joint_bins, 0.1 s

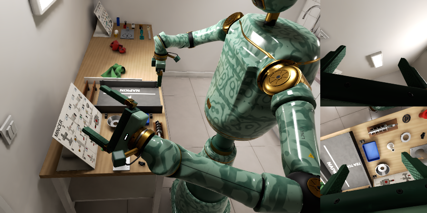R joints 39 47 -45 120 113 -137 106, 362 -242 1172, 0 0 -100, 0 100 0, 110. L joints 41 76 -43 103 26 16 -73, 553 345 1448, 83 -53 17, -39 -33 86, 110. Torso joints 594. Base. Camera 439 743 1811, -8 -76 -65, -100 3 8

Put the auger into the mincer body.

128 128 128 128 128 128 128 255 142 130 111 126 109 153 109 255 128 128 128 128
